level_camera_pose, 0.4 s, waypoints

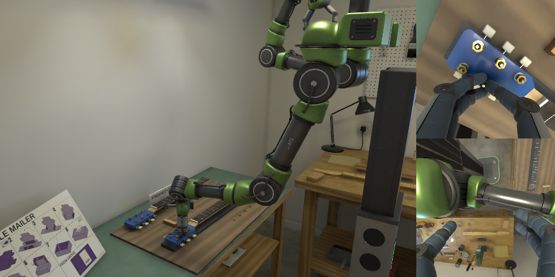R 471 -74 1445, 12 98 -13, -83 17 54, 90, tips 0 -54 146, 12 53 147, -12 53 147. L -98 744 1222, 0 100 -1, 7 1 100, 0, tips 0 7 145, 12 -7 146, -12 -3 145. Base. Camera 1672, 0 27 96, 100 -1 0
R618481611512598487417517554090t500500500i500500500m500500500 L476686556500600499507501600000t500500500i500500500m500500500 B500500500

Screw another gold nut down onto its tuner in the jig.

R618481611512598487418517554090 L476687555501600500595499531000t500497499i500502499m500500499
